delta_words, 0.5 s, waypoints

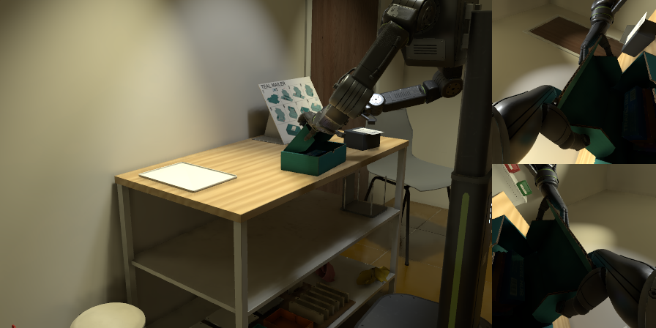R 314 386 1930, -69 71 16, -71 -61 -35, 57, tips 13 4 104, 17 74 105, 3 74 105, -10 75 102, -23 76 91. L 216 385 1786, -39 71 59, -8 61 -79, 50, tips 12 -9 105, 17 -72 105, 3 -70 105, -10 -67 102, -23 -68 92. Base. Camera 1339, 0 27 96, 100 1 0

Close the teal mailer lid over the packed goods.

R right 6 down 6 away 2 tipaway 1 tipleft 1 close 2t501502500i500500499m500500500r500499500l500500500 L right 3 down 5 near 1 tipaway 1 tipleft 2 close 1t500501500i500502500m500500500r500501500l500501500 B500500500
